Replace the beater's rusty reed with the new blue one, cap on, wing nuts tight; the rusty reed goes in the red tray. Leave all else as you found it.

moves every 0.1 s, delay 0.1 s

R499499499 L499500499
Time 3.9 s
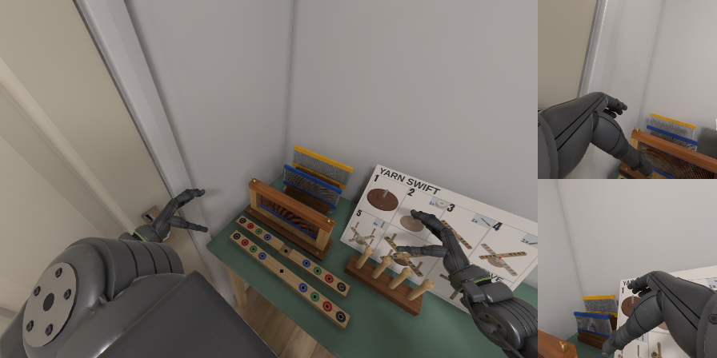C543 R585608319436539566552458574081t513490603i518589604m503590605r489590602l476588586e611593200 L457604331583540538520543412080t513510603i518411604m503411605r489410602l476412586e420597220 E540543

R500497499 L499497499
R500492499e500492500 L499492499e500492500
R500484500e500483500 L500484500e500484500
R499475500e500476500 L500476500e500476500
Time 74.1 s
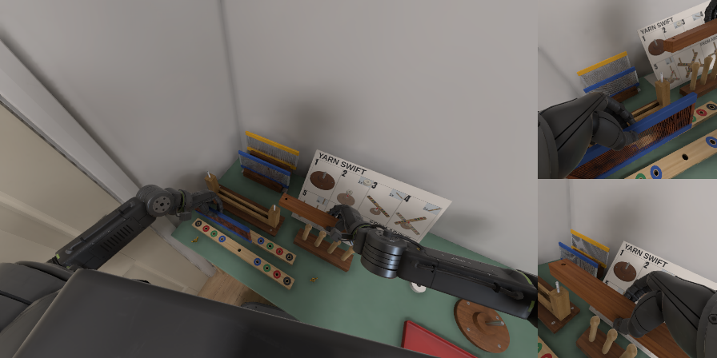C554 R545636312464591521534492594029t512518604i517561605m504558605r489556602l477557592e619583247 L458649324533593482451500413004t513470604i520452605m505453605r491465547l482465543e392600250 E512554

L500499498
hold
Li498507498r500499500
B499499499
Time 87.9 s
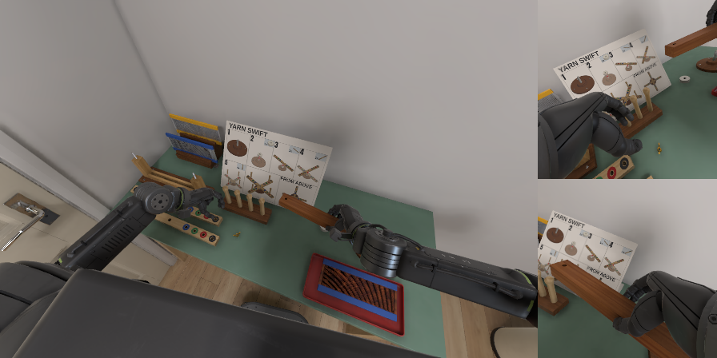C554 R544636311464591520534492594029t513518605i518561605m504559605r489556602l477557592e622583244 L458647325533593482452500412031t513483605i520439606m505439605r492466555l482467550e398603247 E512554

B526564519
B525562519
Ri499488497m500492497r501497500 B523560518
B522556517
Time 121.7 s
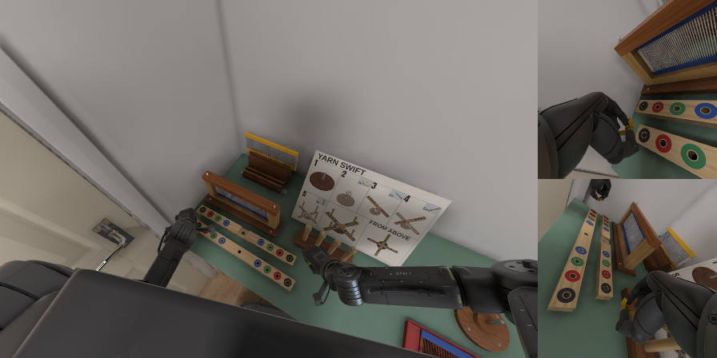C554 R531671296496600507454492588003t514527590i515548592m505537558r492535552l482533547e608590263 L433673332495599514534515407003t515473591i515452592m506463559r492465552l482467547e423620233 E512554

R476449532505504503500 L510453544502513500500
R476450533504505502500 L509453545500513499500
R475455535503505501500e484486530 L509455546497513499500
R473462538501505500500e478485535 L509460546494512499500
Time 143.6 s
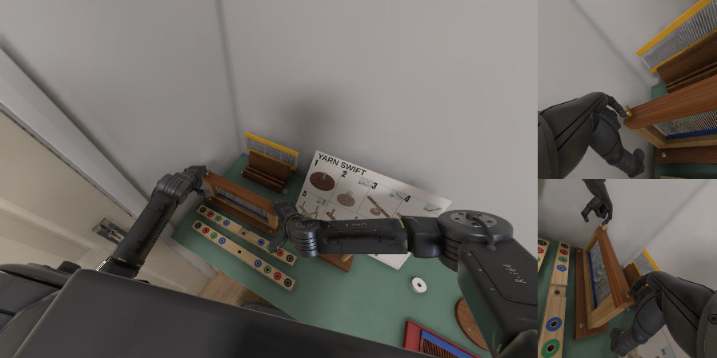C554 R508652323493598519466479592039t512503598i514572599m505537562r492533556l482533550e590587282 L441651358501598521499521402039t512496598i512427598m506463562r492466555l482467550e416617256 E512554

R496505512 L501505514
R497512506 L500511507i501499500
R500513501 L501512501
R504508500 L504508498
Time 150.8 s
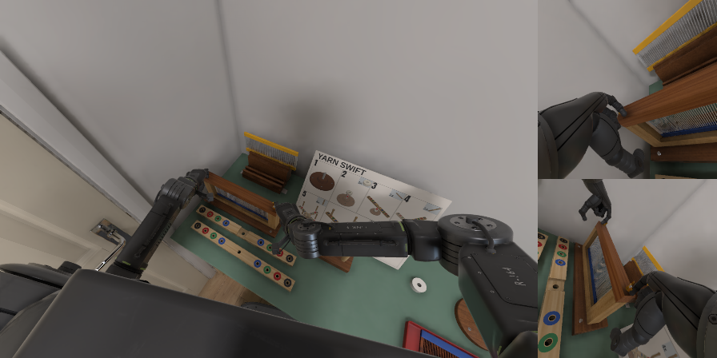C554 R509656322494598520466479592039t512503598i511573599m505537562r492533556l482533550e590590279 L441656356500598521498521402039t512497598i515427599m506463562r492466555l482467550e415618252 E512554

R494493498i502499500 L495492500
R498487499 L500487499i497498500
R501486504i502502500 L504486503i497497500
R501490510i501503500 L505490509i498496500
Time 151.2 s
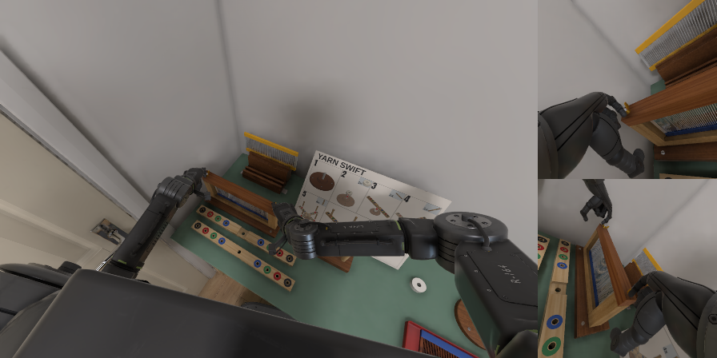C554 R508654321493598520466479592038t512504598i513571598m505537562r492533556l482533550e589589280 L440654356500598521498521402038t512496598i513429598m506463562r492466555l482467550e414617253 E512554

R498497514i500503500 L504496514i500497500
R496500514i499503500 L502500515
R496501509 L500500510i501499500
L499500504
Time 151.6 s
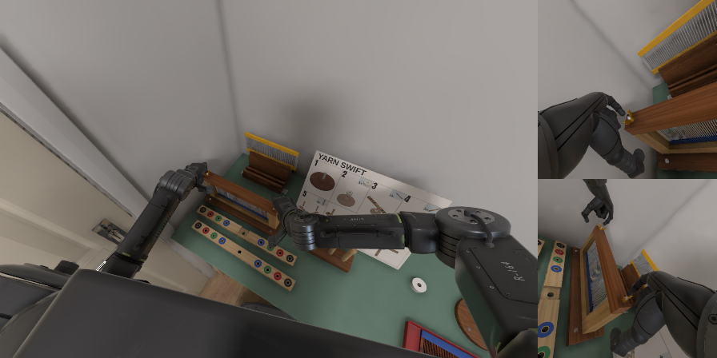C554 R507652326493598520466479592040t512503598i513575598m505537562r492533556l482533550e589588282 L441652360500598521499521402040t512497597i512424598m506463562r492466555l482467550e416617257 E512554

hold
R500499498
hold
R500501499 L501500499
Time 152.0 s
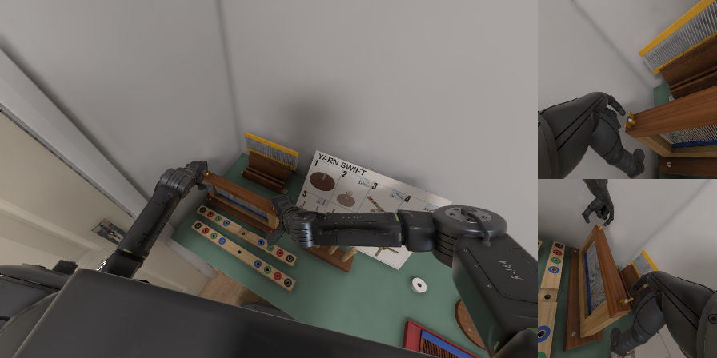C554 R507652327494598520466479592040t512503598i513575598m505537562r492533556l482533550e588588282 L441652362500598521499521402040t512497597i512424598m506463562r492466555l482467550e416617258 E512554

R500507499 L501506499
R501512499500500501500e497504499 L501512498
R503511499 L501511498
R505505499
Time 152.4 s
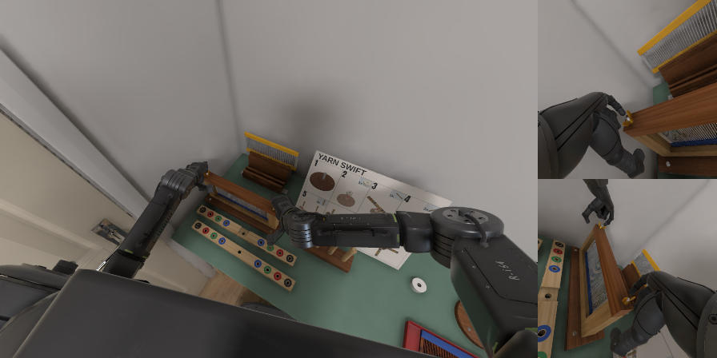C554 R507655327493598520466479592040t512503598i513576598m505537562r492533556l482533550e587589282 L441655362500598521499521402040t512497597i512424598m506463562r492466555l482467550e417618258 E512554

R507501499 L503501498
R508499499 L505499498
R508500498 L507499497
R509500497 L508498497
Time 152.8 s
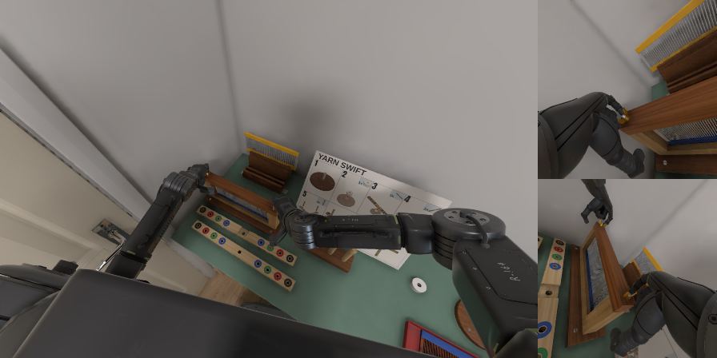C554 R508656327493598520466479592041t512503598i513577598m505537562r492533556l482533550e589589281 L441656361500598521499521402041t512497597i512424598m506463562r492466555l482467550e418618258 E512554

R510500495 L509498495i501501501
R510499494i498497500 L509498494
R508499492 L508499492i502503501
R505499490i498495500 L506499490i502505500
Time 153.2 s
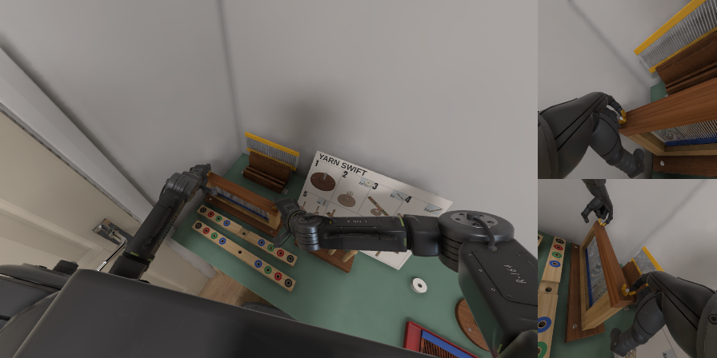C554 R511656325493598520466479592042t512503598i513579598m505537562r492533556l482533550e592589279 L444656360500598521499521402042t512497597i511421598m506463562r492466555l482467550e420619256 E512554

R502499489i499494500 L503499489
R499499489i500494500 L501499489i501506500
R497499491i501494500 L498499490i501506500
R495499492 L496499491i501508500
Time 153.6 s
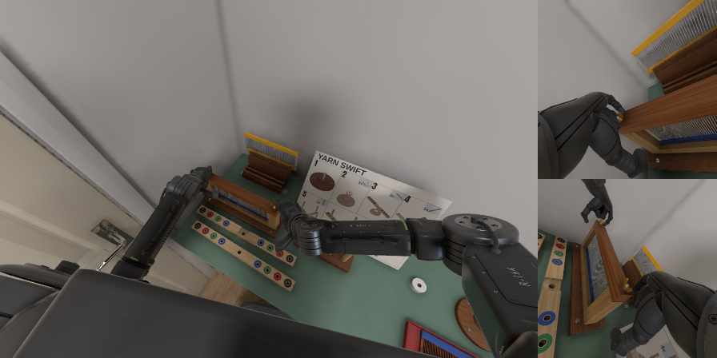C554 R511656323493598520466479592040t512503598i511576598m505537562r492533556l482533550e592590278 L445656357500598521499521402042t512497597i513421598m506463562r492466555l482467550e419619254 E512554

R494499492i502496500 L493499491
R492499492i502497500 L491499492i499505500
R492500493i502499500 L491500494i498501500
R492500494e495500504 L493500495i498497500
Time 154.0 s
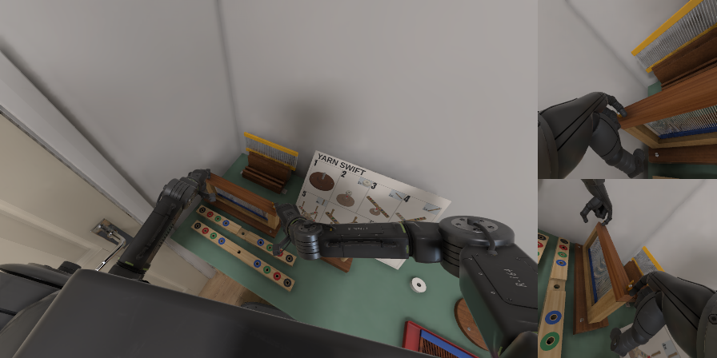C554 R510656321493598520466479592039t512504598i511573598m505537562r492533556l482533550e591590278 L443656355500598521499521402038t512497597i514429598m506463562r492466555l482467550e417618252 E512554

Ri502501500e496499504 L496500496i499496500
Ri501503500
R500500499i501503500 Li500498500
Ri500503500
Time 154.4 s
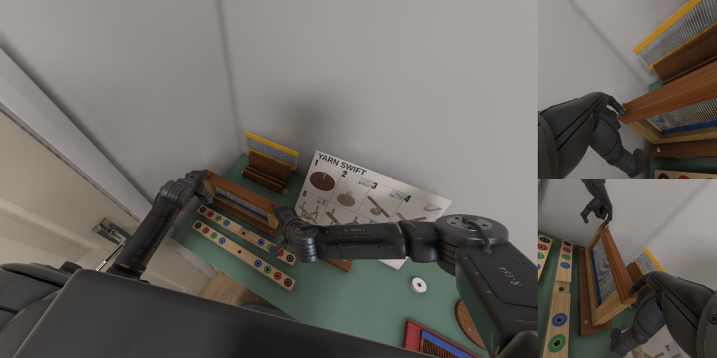C554 R508656320493598520466479592039t512503598i514573598m505537562r492533556l482533550e590591279 L441656354500598521499521402040t512496598i513425598m506463562r492466555l482467550e416618251 E512554

Ri500503500
Ri499503500
R502499501i499503500 L502499500
R504497502i499504500 L503497502
R504489502 L503489502
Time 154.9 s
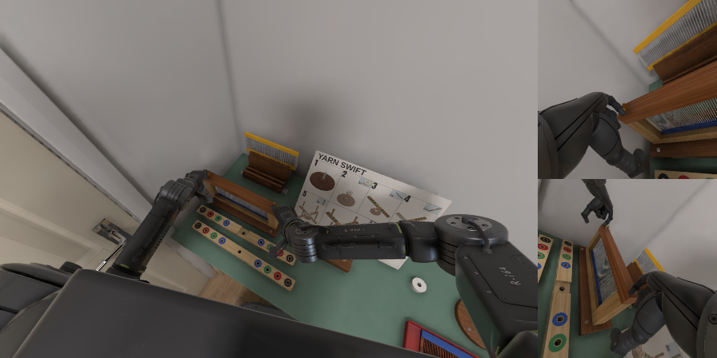C554 R508656320493598520466479592039t512503598i514574598m505537562r492533556l482533550e590590279 L442656355500598521499521402040t512497597i513425598m506463562r492466555l482467550e416618252 E512554

R503482504 L502482503e494496508
R499485514i498505500 L500485512
R495493522i499502500 L498493522
R495499520i499499500 L498499521
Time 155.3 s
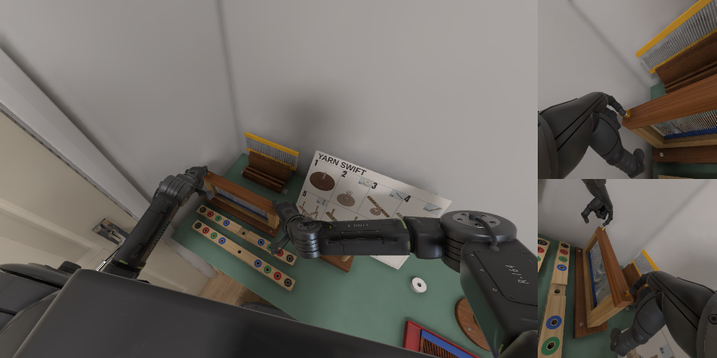C554 R509651322493598520466479592041t512503598i513578598m505537562r492533556l482533550e591588280 L442651356500598521499521402040t512497597i513425598m506463562r492466555l482467550e415617254 E512554

R497499511i500498500
hold
hold
Ri500499500
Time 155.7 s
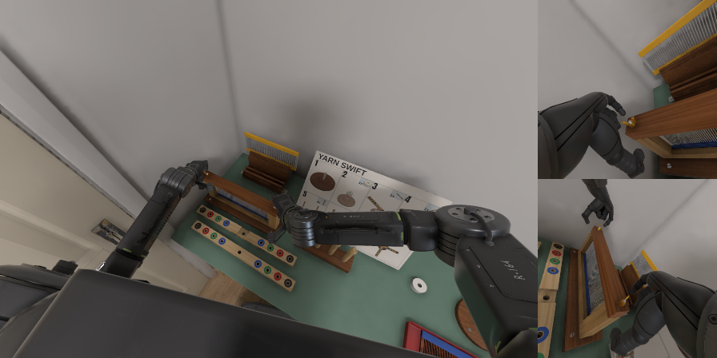C554 R507651327493598520466479592040t512503598i512576598m505537562r492533556l482533550e589587282 L441651361500598521499521402040t512497597i513425598m506463562r492466555l482467550e416617258 E512554

hold
hold
R504501496 L505500497
R507502491 L508501495
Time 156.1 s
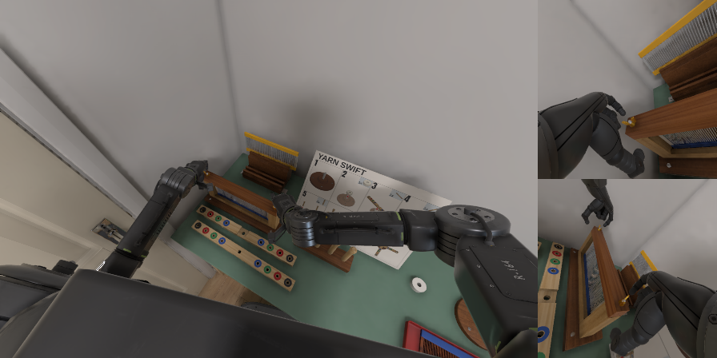C554 R507651327493598520466479592040t512503598i512576598m505537562r492533556l482533550e589587282 L441651362500598521499521402040t512497597i513425598m506463562r492466555l482467550e416617259 E512554

R510503487 L508501494500500499500
R510504487500500500500e508499495 L505501496
R508508490 L503506498
R505512494 L502512498
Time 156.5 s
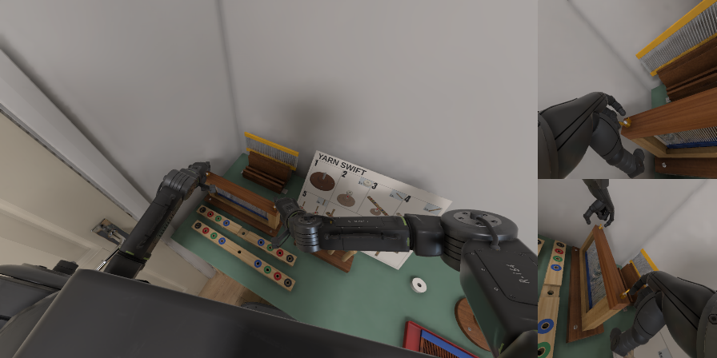C554 R510652324493598520466479592040t512503598i512576598m505537562r492533556l482533550e591588280 L443652360501598521499521402040t512497597i513425598m506463562r492466555l482467550e417618258 E512554

R501511495 L502512497
R498506494 L503507495
R495501494 L503501493
R494499494 L502499491
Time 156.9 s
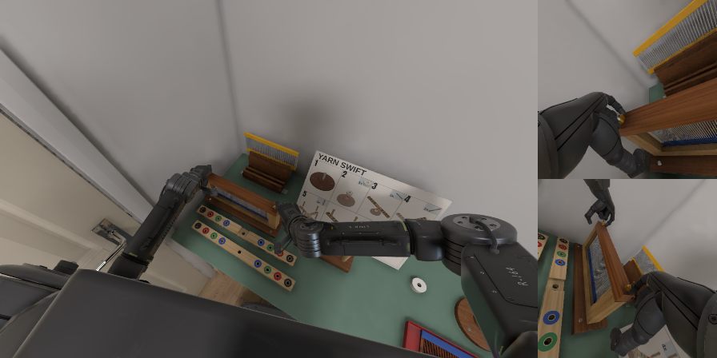C554 R511656322493598520466479592040t512503598i512576598m505537562r492533556l482533550e592589278 L444656360501598521499521402040t512497597i513425598m506463562r492466555l482467550e418618257 E512554

R493499496 L499499491
R492499498 L498499491
R491499500i502500500 L495499492
R489499500 L493499492i499505500
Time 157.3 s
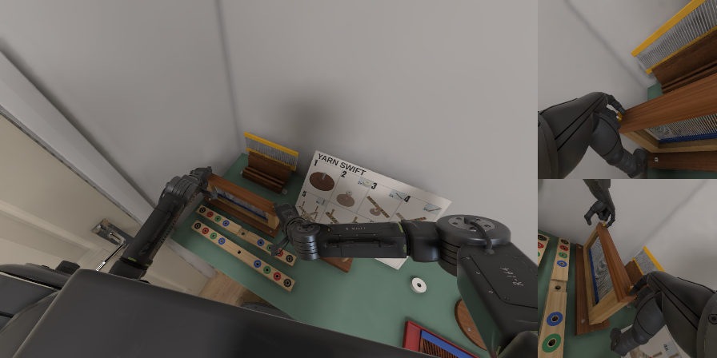C554 R508656321493598520467479592040t512503598i511575598m505537562r492533556l482533550e589591279 L444656357501598521499521402042t512497597i513421598m506463562r492466555l482467550e417618253 E512554

R488499501i503501500 L490499493i499505500
R486499502i503502501 L488500494i498504499
R485499503i503503501 L488501496
R484500503i503505501 L489501496i499499500
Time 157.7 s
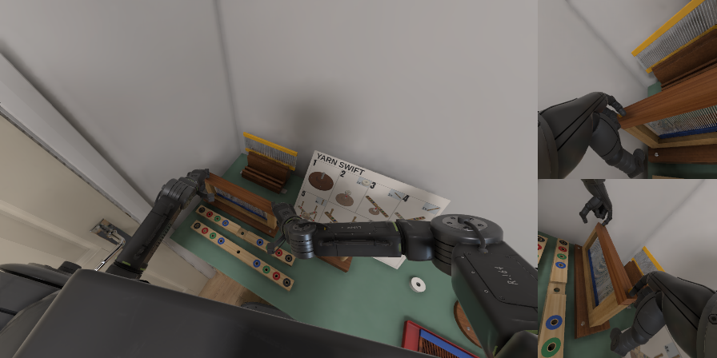C554 R507656322493598520468479592038t512504598i511572598m505537562r492533556l482533550e587591280 L441655355500598521499521402039t512497597i513426598m506463562r492466555l482467550e414618253 E512554

Ri503508501 Li500498501
Ri504510501
Ri504512500
Ri504514500
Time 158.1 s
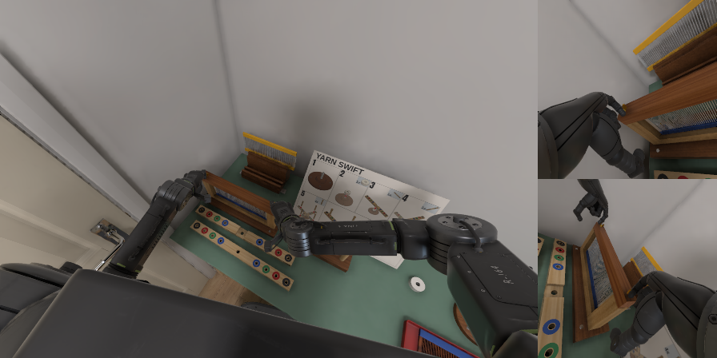C554 R505656324493598521469478593037t512503598i512568598m505537562r492533556l482533550e584592281 L439655355500598521499521402040t512496598i512425599m506463562r492466555l482467550e412617252 E512554

Ri505515500
Ri505517500
Ri506518500
Ri506519500 L495501500
